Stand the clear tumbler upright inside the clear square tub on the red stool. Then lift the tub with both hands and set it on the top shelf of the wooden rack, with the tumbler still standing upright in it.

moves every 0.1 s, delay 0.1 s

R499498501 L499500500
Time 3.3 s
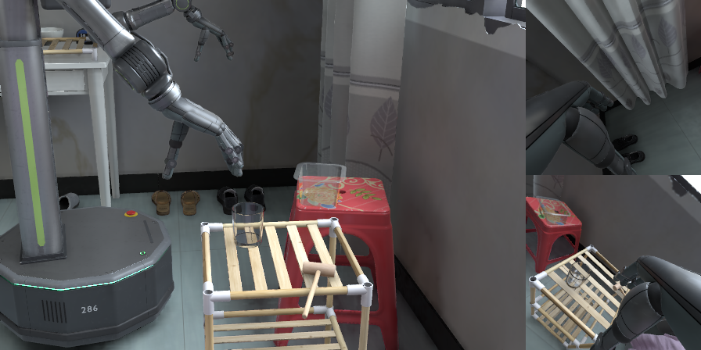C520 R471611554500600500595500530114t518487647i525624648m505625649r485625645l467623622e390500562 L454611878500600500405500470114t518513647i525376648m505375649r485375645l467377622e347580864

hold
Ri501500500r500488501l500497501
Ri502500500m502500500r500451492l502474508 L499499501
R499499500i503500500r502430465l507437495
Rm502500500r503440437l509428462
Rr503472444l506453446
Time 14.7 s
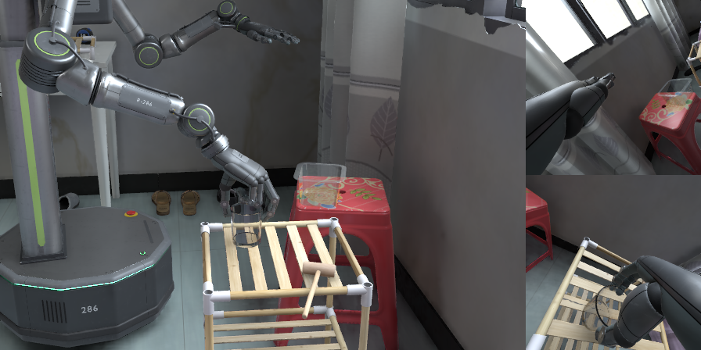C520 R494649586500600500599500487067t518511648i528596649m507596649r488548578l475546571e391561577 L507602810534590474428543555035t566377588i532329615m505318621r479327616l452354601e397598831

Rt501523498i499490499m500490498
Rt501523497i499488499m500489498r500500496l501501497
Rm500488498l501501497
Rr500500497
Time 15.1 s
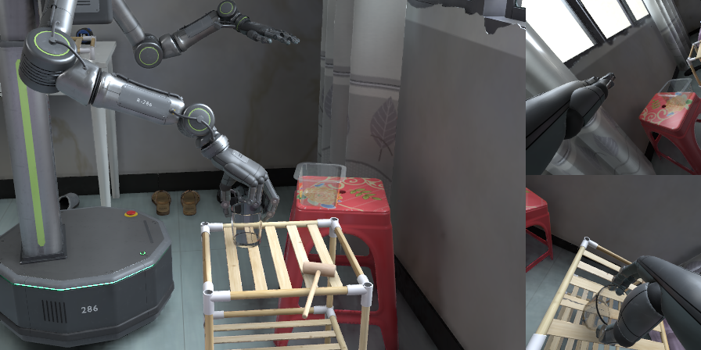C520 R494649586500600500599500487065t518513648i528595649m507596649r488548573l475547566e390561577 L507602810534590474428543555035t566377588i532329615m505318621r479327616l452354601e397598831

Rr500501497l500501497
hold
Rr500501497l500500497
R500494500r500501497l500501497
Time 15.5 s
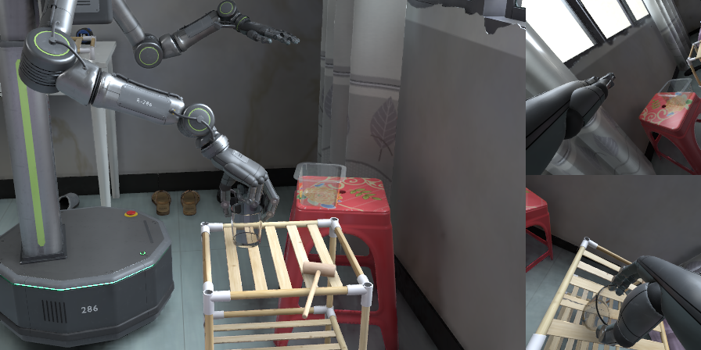C520 R494649586500600500599500487065t518512648i528595649m507596649r489549570l475548563e390561577 L507602810534590474428543555035t566377588i532329615m505318621r479327616l452354601e397598831

R500487500
R502476506r499501498
R506465515501499500500
R513464530501497500500r499502499l500501499
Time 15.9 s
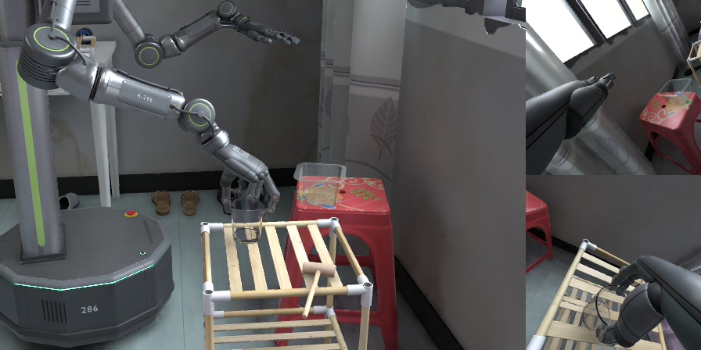C520 R495644587500600500599500487064t518513648i528594649m507596649r488550568l474549561e391556574 L507602810534590474428543555035t566377588i532329615m505318621r479327616l452354601e397598831

R520473546501494500500
R524484557500490500500
R527493563500487500500
R528496565500484500500
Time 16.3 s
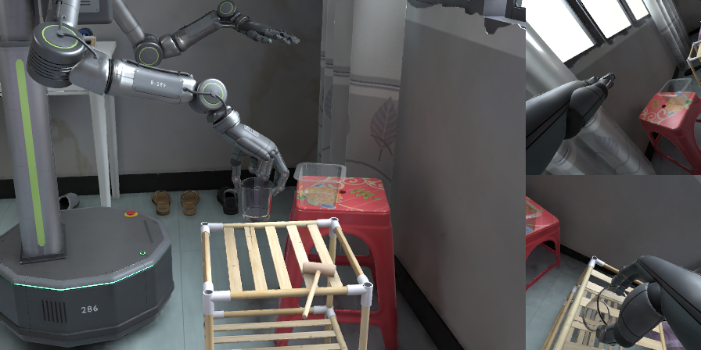C520 R502638603500600500600500496064t518513648i528594649m507596649r488551567l474550560e397561577 L507602811534590474428543555035t566377588i532329615m505318621r479327616l452354601e397598831

R528497566500482500500
R528497567500482499500
R528497567501482499500
R528497566501482499500
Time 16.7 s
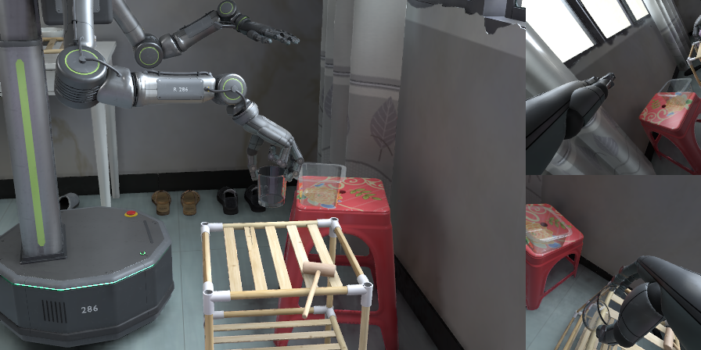C520 R511638624500600500599500516064t518513648i528594649m507596649r488551567l474550560e406575588 L507602810534590474428543555035t566377588i532329615m505318621r479327616l452354601e397598831

R528497566501481500500
R528498566500481500500
R528498566500481500500
R527498566500482500500
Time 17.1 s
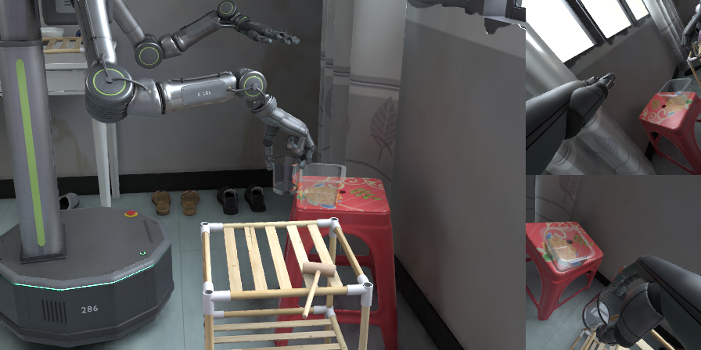C520 R521638645500600500593500536064t518513648i528594649m507596649r488551567l474550560e418586603 L507602810534590474428543555035t566377588i532329615m505318621r479327616l452354601e397598831

R527497566501482500500
R528497566501482500500
R528497566501482499500
R528497566500483499500
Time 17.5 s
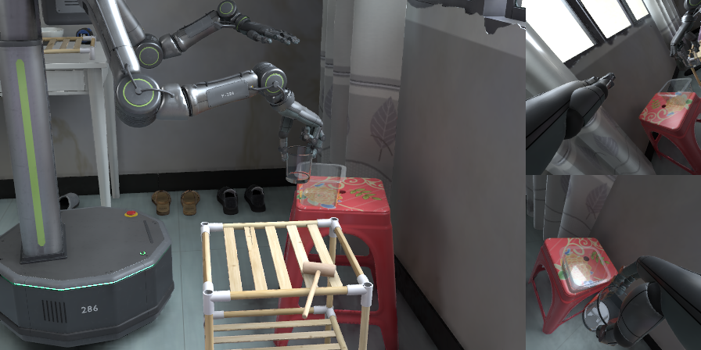C520 R530638666499600500584500554064t518513648i528594649m507596649r488551567l474550560e431592620 L507602810534590474428543555035t566377588i532329615m505318621r479327616l452354601e397598831

R528497566500485499500
R527498565500489500500
R526499563500492500500
R522502554
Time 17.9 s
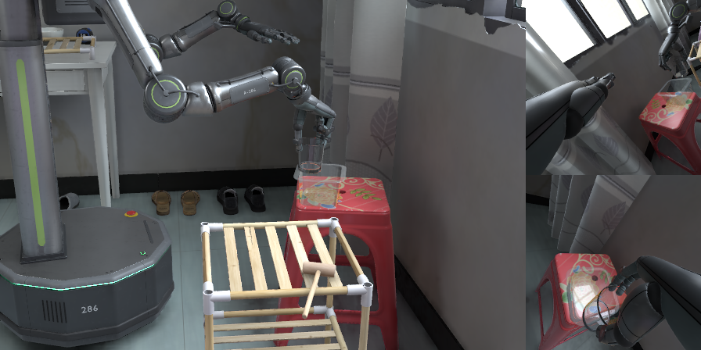C520 R539638686499600500576501565064t518513648i528594649m507596649r488551567l474550560e443595638 L507602811534590474428543555035t566377588i532329615m505318621r479327616l452354601e396598831

R516505541
R510506525
R504504513
hold
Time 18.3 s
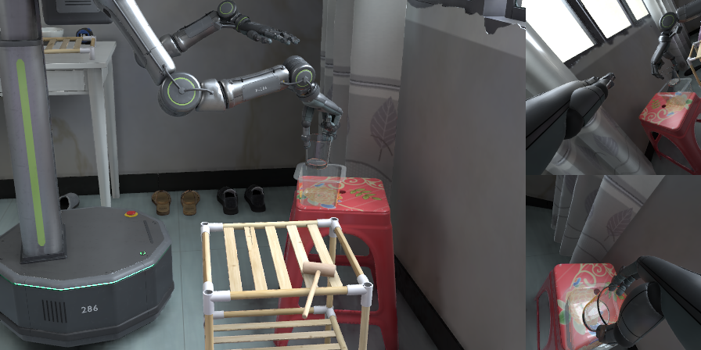C520 R544640697499600500575501567064t518513648i528594649m507596649r488551567l474550560e448595649 L507602811534590474428543555035t566377588i532329615m505318621r479327616l452354601e396598831

hold
hold
hold
R499506500500500499500
R499516500
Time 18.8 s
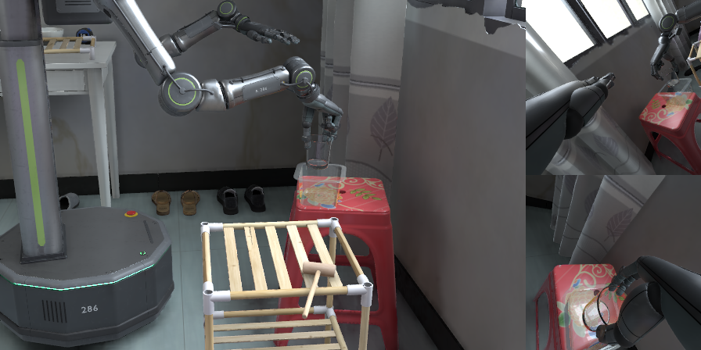C520 R544641698500600500575500567064t518513648i528594649m507596649r488551567l474550560e448595649 L507602811534590474428543555035t566377588i532329615m505318621r479327616l452354601e396598831

R499530500500500499500
R500539500
R499545500
R499546500
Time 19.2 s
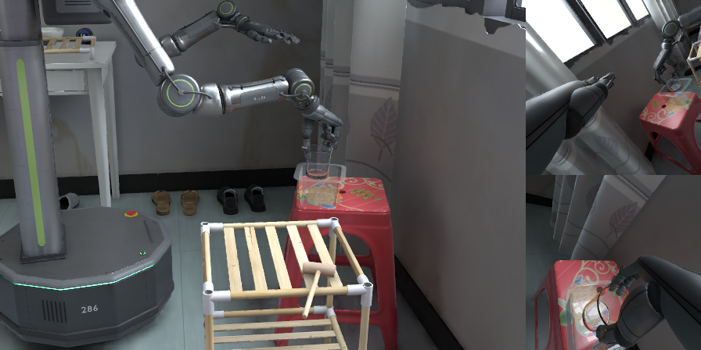C520 R544652698500600500575500567064t518513648i528594649m507596649r488551567l474550560e446597652 L507602811534590474428543555035t566377588i532329615m505318621r479327616l452354601e396598831

R499541500
R499533500
R499524501
R499518500t501517498i499492499m500491498
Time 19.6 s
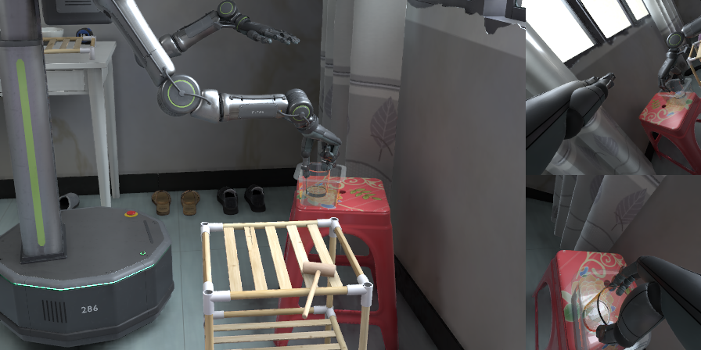C520 R544665698500600500574500567064t518513648i528594649m507596649r488551567l474550560e447597655 L507602811534590474428543555035t566377588i532329615m505318621r479327616l452354601e396598831

R499511500t500506500i500497500m500497500
Rt500499500i500501500m500501500
hold
Ri500501500m500501500
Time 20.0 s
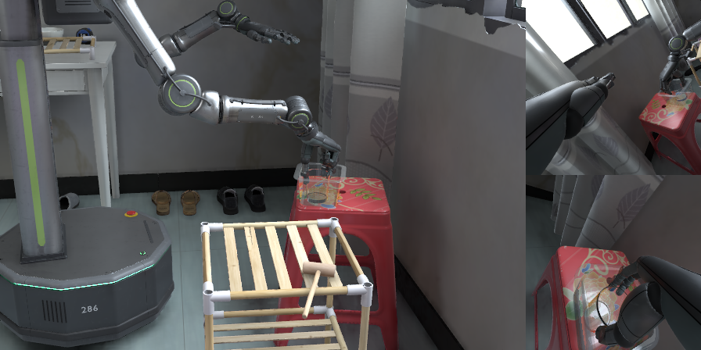C520 R544668698500600500575500567068t518510648i529596649m507598649r488551567l474550560e447597656 L507602811534590474428543555035t566377588i532329615m505318621r479327616l452354601e396598831

Rt500499500i500501500m500501500
Rt500498500i500503500m500503500
Rt500495500i500507500m500506500r500498503l501498502
Rt500497500m500505500r500497504l500499504
Rt499499500r501496505l501498507
Rt499502500r500499507l501498506
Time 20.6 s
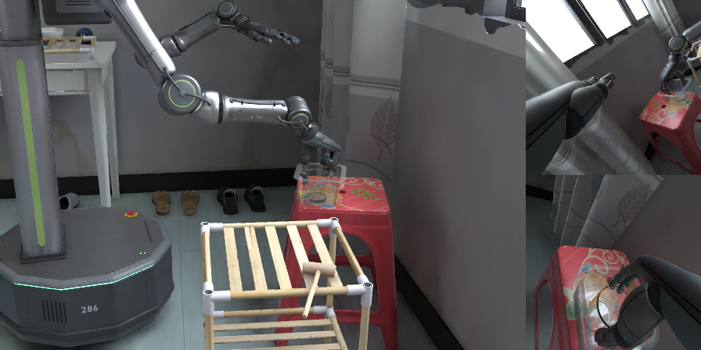C520 R544668697500600500575500567078t518507648i529602649m507603649r488549570l474549563e447597656 L507602811534590474428543555035t566377588i532329615m505318621r479327616l452354601e396598831

Rl500500504
Rt500501500r500501504l500500502
Rr500500503l500500502
Rl501499502
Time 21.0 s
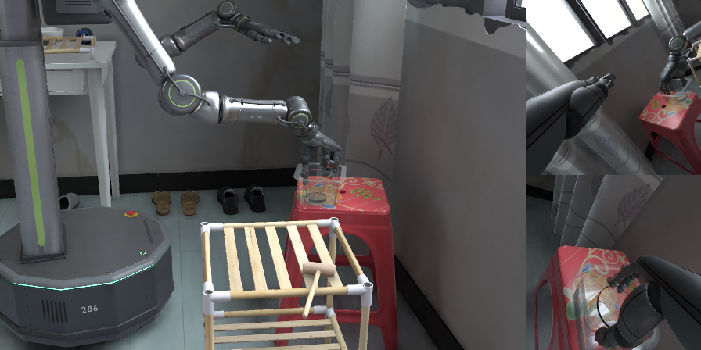C520 R544668698500600500575500567077t518508648i529603649m507603649r488548578l474547569e447597656 L507602811534590474428543555035t566377588i532329615m505318621r479327616l452354601e396598831

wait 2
R500491500
R500482500t500502500i500499500m500498500l500500501
R499466500t500505500i500495500m500495500
R498454498t500509500i500492500m500491500
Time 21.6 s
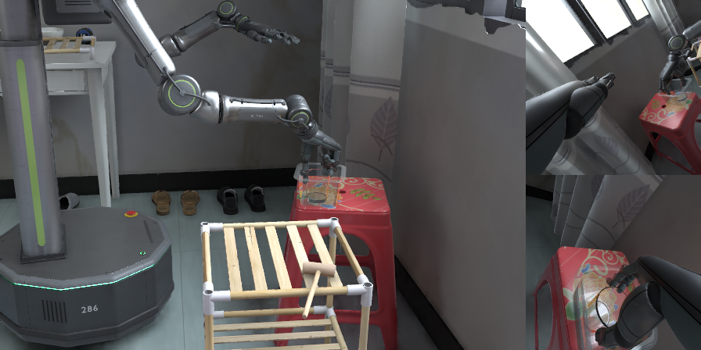C520 R544665698500600500575500567076t518509648i529602649m507602649r488548578l475547571e446597655 L507602811534590474428543555035t566377588i532329615m505318621r479327616l452354601e396598831

R492450486500497500500t500499500i500490500m500490500
R485453471500494500500t500497500i500489500m500489500
R477467455500489500500t500495500i500489500m500489500
R473480445501485500500t500505500i499499500m500499499
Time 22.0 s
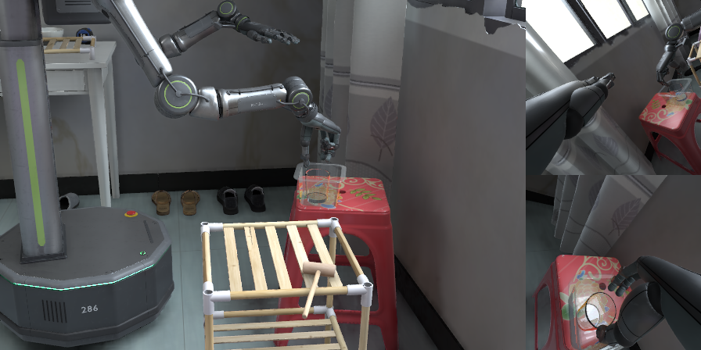C520 R542650692501600500572499569062t518510648i529590649m507590650r488548578l474547571e444597644 L507602811534590474428543555035t566377588i532329615m505318621r479327616l452354601e396598831

R469491439501481501500t501519499i499496499m500496498r500500498l501500498
R468495436500479501500t500503500i500497500m500497500r500500501l501500500
R468495435500478501500t500501500i500495500r500500501
R468496435500478501500t500499500r500500501l500500501
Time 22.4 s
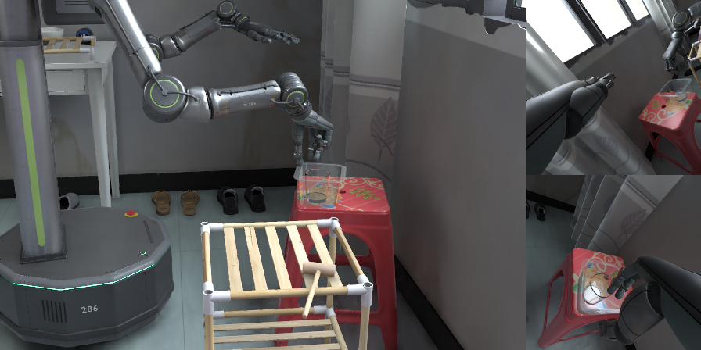C520 R533647674501600500557499582047t518520648i528584649m507584649r488548578l475547570e438592626 L507602810534590474428543555035t566377588i532329615m505318621r479327616l452354601e396598831

R468496435501477501500t500506500m500499500
R468496435501477501500
R468495435500477500500t500506500
R468496434500478501500t500505500
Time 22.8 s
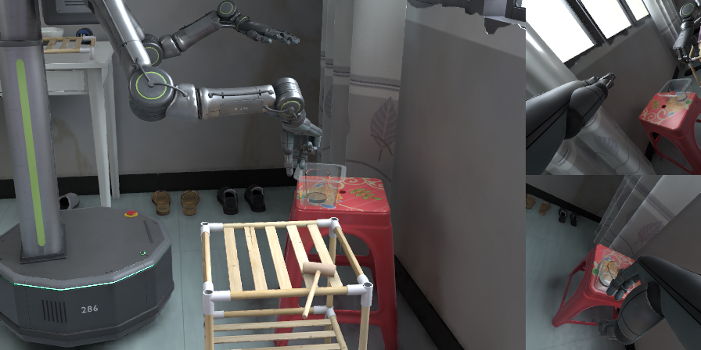C520 R522646653501600500535499594042t518523648i528583649m507583649r488548579l475547571e434584610 L507602810534590474428543555035t566377588i532329615m505318621r479327616l452354601e396598831

R468495435500478501500t500502500m500499500
R468496435500478501500t501512498i500494499m500494498r500500498l500500498
R468496436500478500500t500501500i501500500m500499500r500501500l500499500
R468499437500479500500t500503500i500499500m500499500l500499500
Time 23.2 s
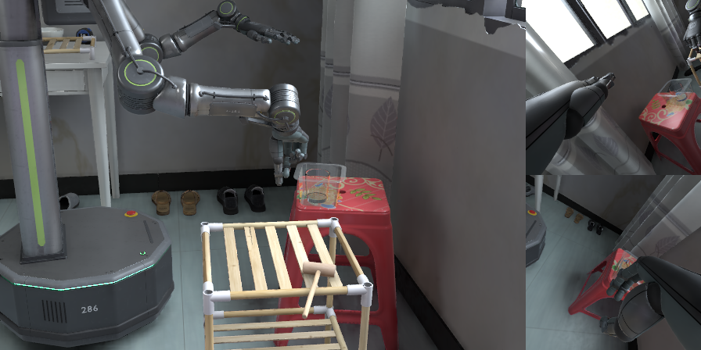C520 R512645632500600500511500599031t519531647i528580649m507580648r488548578l475547570e431576599 L507602810534590474428543555035t566377588i532329615m505318621r479327616l452354601e396598831

R471510441500483500500t499497501i500503501m500503501r500500501l500500501
R474524448500487501500
R481540462i500501500
R488549478
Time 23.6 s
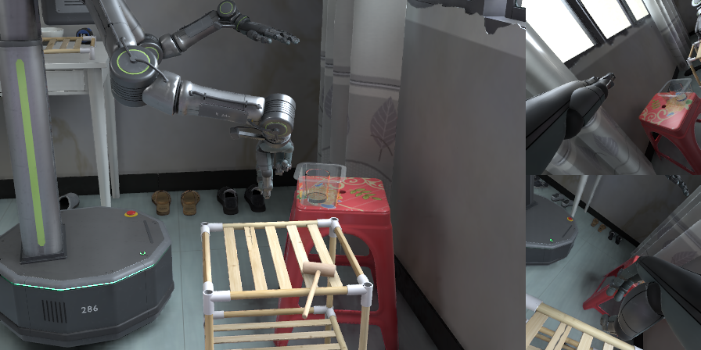C520 R503649613500600501492499600035t518529648i528582650m507582649r488548579l474546571e431573596 L507602810534590474428543555035t566377588i532329615m505318621r479327616l452354601e396598831

R494547491
R497539498t500503500i500498500m500498500
R498530500t500506500i500495500m500495500
R499523501i500495500
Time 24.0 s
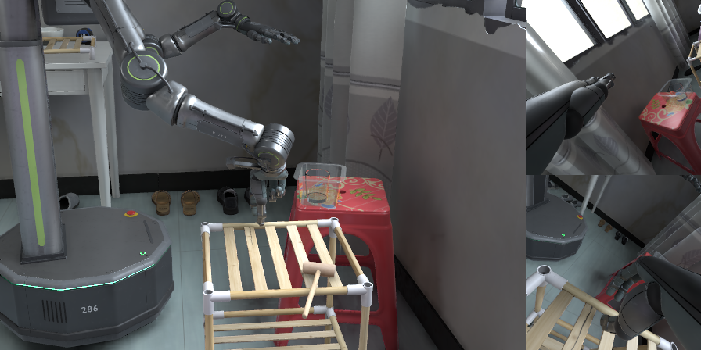C520 R501664609500600502490498599033t518530648i528581649m507581649r488548579l474546571e437577603 L508602810534590474428543555035t566377588i532329615m505318621r479327616l452354601e396598831

R499514501t500505500i500495500m500495500
Rt500504500i500495500m500495500
Rt500504500i500495500m500495500
Rt500504500i500494500m500495500
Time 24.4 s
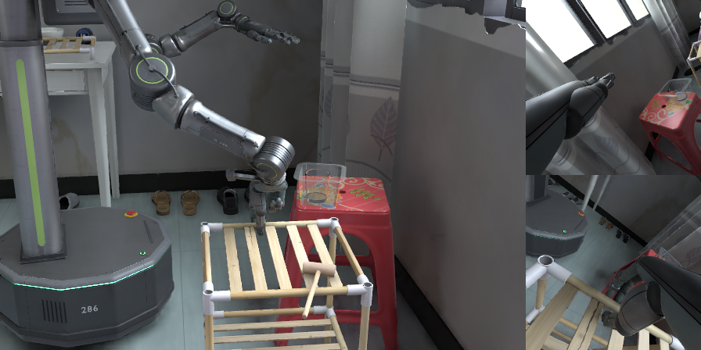C520 R501669609500600501490499600020t518537648i528575649m507575649r488548579l474546571e439578606 L507602810534590474428543555035t566377588i532329615m505318621r479327616l452354601e396598831

Rt500505500i500494500m500495500
Rt500505500i500494500m500495500
Rt500505500i500494500m500495500
Rt500501499i500498499m500499499
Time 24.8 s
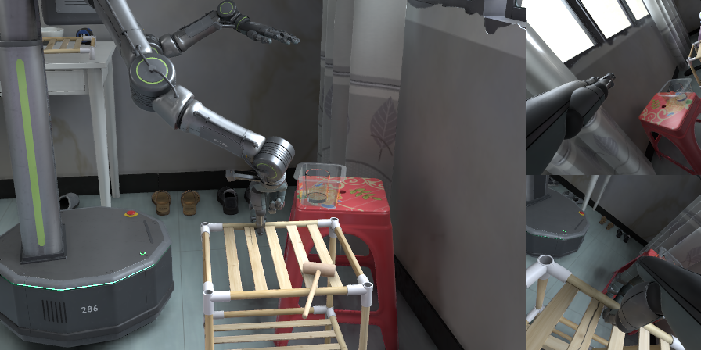C520 R501669610500600501490499600010t518541648i529569650m507569649r488548579l474546571e439578606 L507602810534590474428543555035t566377588i532329615m505318621r479327616l452354601e396598831

Rt501513495i498494497m500495497r500500498l501500498
Rt502525490i497488495m499490494r500500496l501500497
Rt503532486i496484494m499485493
Ri497484493r500500496l501501497
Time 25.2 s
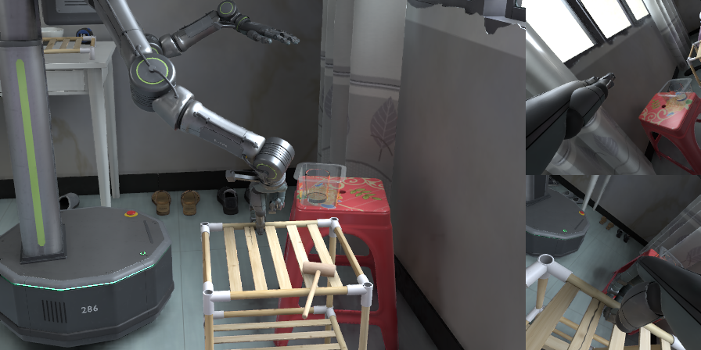C520 R501670609499600501490499600004t518545647i528567649m507567648r488548576l475547569e439578606 L508602810534590474428543555035t566377588i532329615m505318621r479327616l452354601e396598831

Rt503526488i497485493r500500497l501501497
Rt502519492i498485494r500500497l501501497
Rr500501497l500500497
Rm499492496r500501497l500500497
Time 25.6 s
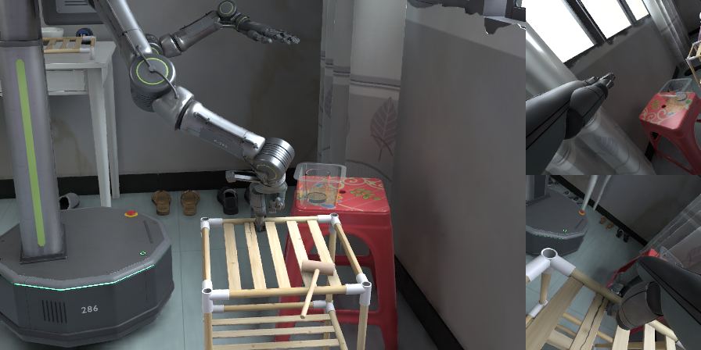C520 R501670609500600501490499600000t519553645i528563648m507560646r488548572l475548565e439578606 L507602810534590474428543555035t566377588i532329615m505318621r479327616l452354601e396598831

R500492502500499499500t502521491i496485494m499492496r500501497
R500488504t502522490r500501497l500501498
R501487508499499499500
R502489513
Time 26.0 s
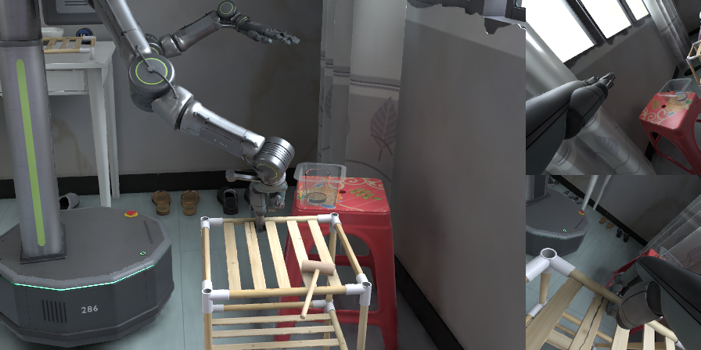C520 R502668610500600500490500599000t519552645i527563648m506559646r489549569l475548562e437578605 L508602810534590474428543555035t566377588i532329615m505318621r479327616l452354601e396598831

R504490520m500492496r499501498l500501499
R506492527500501500500
R507493533500503500500
R508495535500505500500t501523490i497484493r500502499
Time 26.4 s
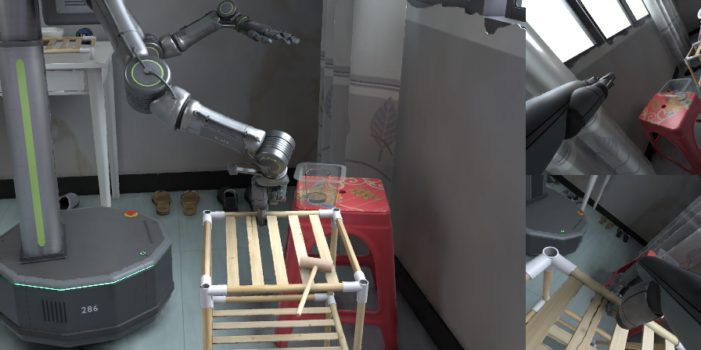C520 R503667616500600500490500600000t519552645i527563648m507559646r488550567l474549561e435580606 L507602810534590474428543555035t566377588i532329615m505318621r479327616l452354601e396598831

R508496537500506500500
R509496537501507500500
R509496538501507499500
R508496538501507499500
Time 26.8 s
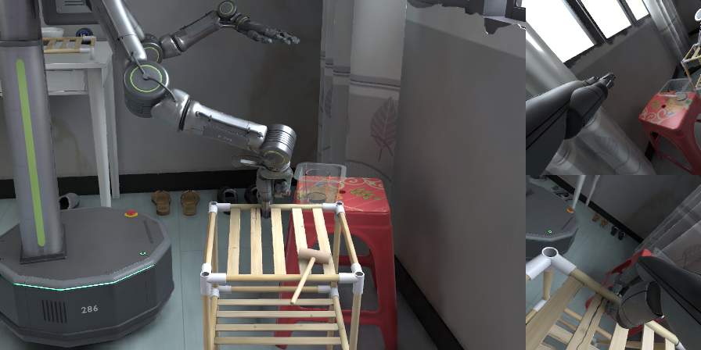C520 R506666627500600500497500600000t519552646i528563648m507559646r488551566l474549561e434584609 L507602810534590474428543555035t566377588i532329615m505318621r479327616l452354601e396598831

R508496538500507499500
R508496538500507500500
R509496538500507500500
R509496537500507500500
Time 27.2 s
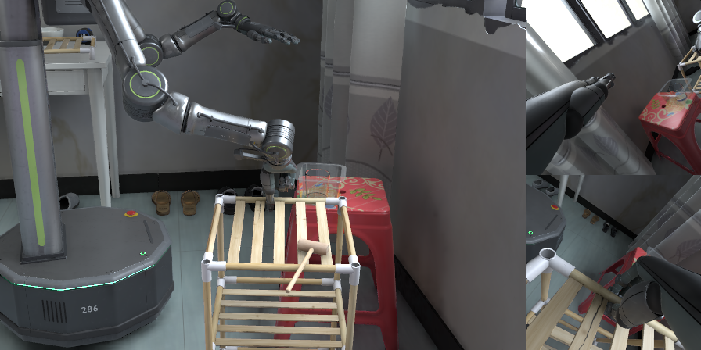C520 R509667639500600500506500600000t519552646i528562648m507559646r488551566l474549561e433588613 L507602810534590474428543555035t566377588i532329615m505318621r479327616l452354601e396598831

R509496538500507500500
R509496537500506500500
R508496535501505499500
R508496530
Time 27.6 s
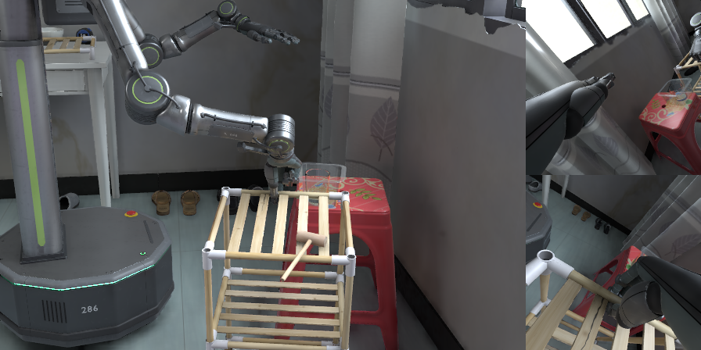C520 R512667651500600499513501599000t519552646i528562648m507559646r488551566l474549561e433591619 L507602810534590474428543555035t566377588i532329615m505318621r479327616l452354601e396598831

R505498524
R503501517t501522490
R501504510500500500500m499492495
R500508504t500517493i497488496m499494497
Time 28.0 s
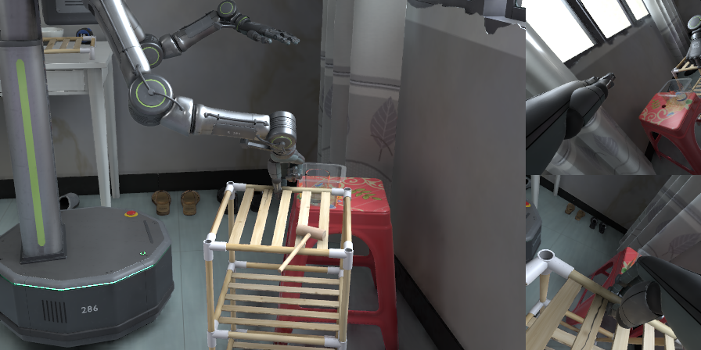C520 R515667658501600500515500599000t519552646i528562648m507559646r488551566l474549561e434593623 L508602810534590474428543555035t566377588i532329615m505318621r479327616l452354601e396598831

R499507500t500506498i499496499m500498499
Rt500499500i500500499m501500500
Ri500501499m501501500
R499500499t500498500
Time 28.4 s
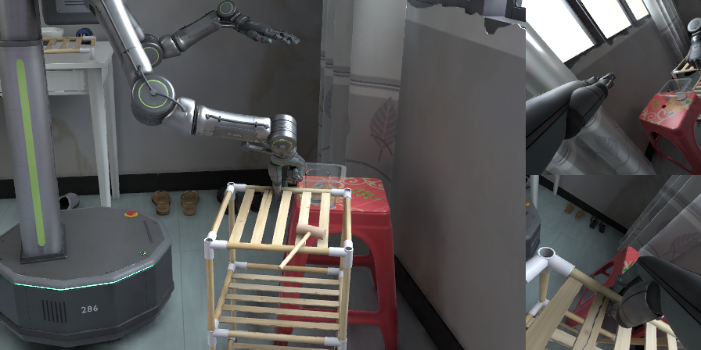C520 R515670659500600500515500599000t519551646i528564649m507560647r488551566l474549561e435593625 L507602811534590474428543555035t566377588i532329615m505318621r479327616l452354601e396598831

Ri499500500m500501500
Rt499497500i500501500m500503500
Rt499492501i500506500m500509501r500498503l500499502
Rt499486502i500510500m500514502r500499504l501497504
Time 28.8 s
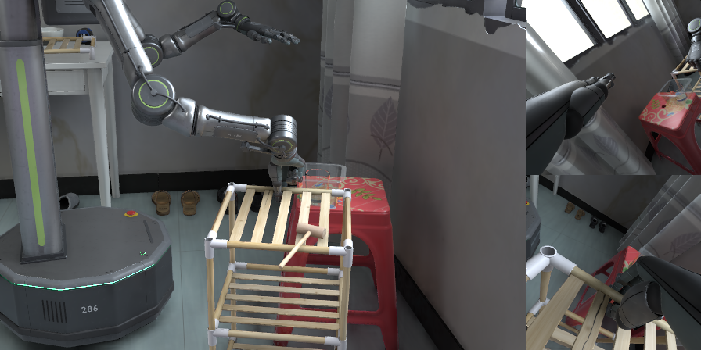C520 R515670659500600500515500599000t519549646i528569649m507562646r488551566l474549561e435593625 L507602810534590474428543555035t566377588i532329615m505318621r479327616l452354601e397598831

Rt499484502i500514499m500515502r500498508l501498506
Rt499487501i499513498m500513501r500498507l501499503
Ri499509499m500508501r500500504l500500502
R499498500t500496500m500505500r500500502l500500502
